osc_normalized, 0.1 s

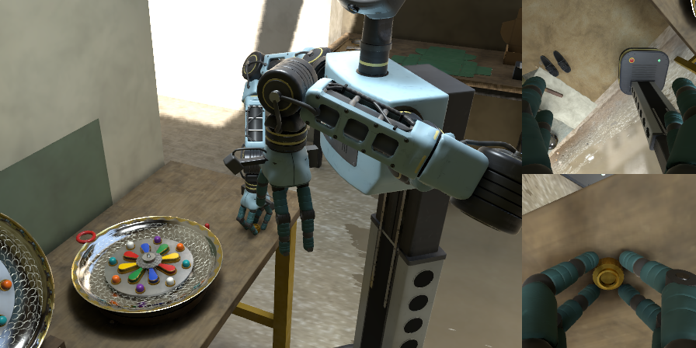R 242 -255 18, 0 0 -100, 87 49 0, 18, tips 18 -17 132, 19 17 131, -19 17 131, -19 -17 131. L 353 324 457, 0 0 -100, 0 -100 0, 112, tips 19 66 131, 19 -66 131, -19 -66 131, -19 66 131. Base. Camera 567 944 919, -24 -83 -50, -96 27 1

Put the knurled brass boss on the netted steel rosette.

[0.000, 0.000, 0.000, 0.000, 0.000, 0.000, 0.86, 0.000, 0.006, 0.000, 0.000, 0.000, 0.000, 0.000, 0.000, 0.000, 0.000, 0.000, 0.000, 0.000, 0.000, 0.000, 0.000, 0.000, 0.000, -1.00, 0.000, 0.000, 0.000, 0.000, 0.000, 0.000, 0.000, 0.000, 0.000, 0.000, 0.000, 0.000, 0.000, 0.000, 0.000]
